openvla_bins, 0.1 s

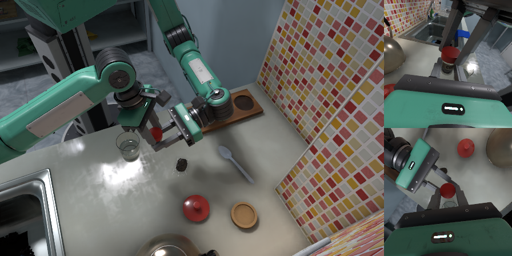R -99 13 682, 27 63 73, -26 78 -57, 37. L -101 37 711, -86 50 -11, -48 -73 48, 29. Base. Camera 755, 7 -58 -81

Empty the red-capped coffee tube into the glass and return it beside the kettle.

128 127 126 128 128 128 3 128 128 128 128 128 128 3 128 128 128
